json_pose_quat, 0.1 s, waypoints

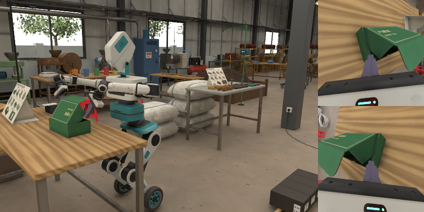R 496 -155 124, 15 57 -81, 9 -82 -57, 0. L 498 139 125, 14 -58 -81, -10 -82 57, 0. Base. Camera 1410 1633 556, -72 -67 -21, -68 73 0
{"right": {"position": [0.496, -0.155, 0.124], "rotation": [0.300, -0.950, -0.021, -0.086], "gripper": 0.000}, "left": {"position": [0.498, 0.139, 0.125], "rotation": [0.301, 0.950, -0.029, 0.081], "gripper": 0.000}, "base": [0.000, 0.000, 0.000]}

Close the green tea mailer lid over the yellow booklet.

{"right": {"position": [0.493, -0.155, 0.126]}, "left": {"position": [0.526, 0.138, 0.155], "rotation": [0.300, 0.950, -0.029, 0.081]}}
